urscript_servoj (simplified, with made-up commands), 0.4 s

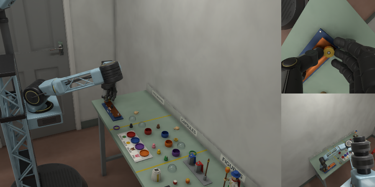R joints 36 69 80 122 104 -71 -138, 569 185 55, 0 0 -100, 78 63 0, 23, tips 0 -22 175, 30 21 177, 0 24 178, -30 20 177. Torso joints 462. Base. Camera 14 -1658 1138, 36 80 -47, 92 -40 2
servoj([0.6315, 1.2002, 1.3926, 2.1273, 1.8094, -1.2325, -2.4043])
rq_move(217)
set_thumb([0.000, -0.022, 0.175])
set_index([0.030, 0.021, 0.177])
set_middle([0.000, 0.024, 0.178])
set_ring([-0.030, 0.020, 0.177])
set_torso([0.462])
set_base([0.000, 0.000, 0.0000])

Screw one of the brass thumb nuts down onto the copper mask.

servoj([0.6126, 1.1360, 1.3500, 2.1275, 1.8485, -1.1750, -1.7679])
rq_move(242)
set_thumb([0.000, -0.017, 0.173])
set_index([0.030, 0.018, 0.177])
set_middle([0.000, 0.018, 0.177])
set_ring([-0.030, 0.018, 0.177])
set_torso([0.460])
